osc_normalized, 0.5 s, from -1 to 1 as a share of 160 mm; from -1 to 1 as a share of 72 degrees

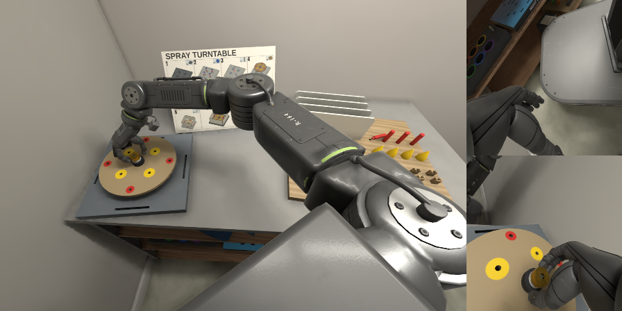R 586 29 918, 0 -3 -100, 1 100 -3, 37, tips 13 14 104, 20 64 105, 5 63 105, -8 33 55, -18 33 50. L 110 258 432, -30 35 -89, -57 68 46, 81, tips 13 10 103, 18 -89 104, 3 -90 105, -11 -90 102, -24 -88 86. Base. Head -32 52. Camera 117 -40 1375, 52 -33 -79, -53 -85 0

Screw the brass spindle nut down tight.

[-0.003, 0.013, 0.004, 0.009, 0.002, 0.072, 0.09, 0.000, 0.000, 0.000, 0.000, 0.000, 0.000, 0.000, 0.000, 0.000, 0.000, 0.000, 0.000, 0.000, 0.000, 0.000, 0.000, 0.000, 0.000, 0.000, 0.000, 0.000, -1.00, 0.000, 0.000, 0.000, 0.000, 0.000, 0.000, 0.000, 0.000, 0.000, 0.000, 0.000, 0.000, 0.000, 0.000, 0.000, 0.000, 0.000, 0.000, 0.000, 0.000]
